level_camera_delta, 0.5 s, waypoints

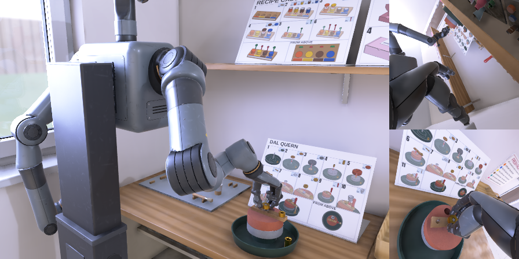R 236 482 973, -1 100 1, 95 0 30, 19, tips 17 30 123, 25 65 125, 6 65 124, -13 40 63. L -374 500 1178, 33 -32 89, -89 22 41, 96, tips 17 13 122, 29 -106 123, 6 -107 125, -18 -107 121. Base. Camera 614, 0 23 97, 100 0 0

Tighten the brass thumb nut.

R501501500499611500485t501513496i499491497m500494498r500500495 L500500500500500500500i500500500m500500500 B500500500
